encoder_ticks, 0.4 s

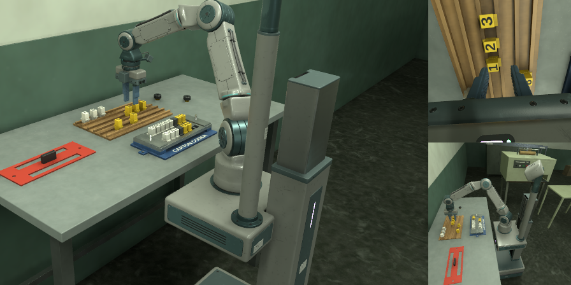R joints 35 31 39 93 -22 63 -80, 583 -60 80, 0 0 -100, -100 -1 0, 36. Torso joints 431. Base. Camera -621 1141 723, 51 -75 -43, -81 -59 7
2441,2405,2494,3109,1802,2767,1139,36,431,0,0,2048

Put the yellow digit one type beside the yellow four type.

2424,2430,2484,3089,1790,2761,1147,36,431,0,0,2048
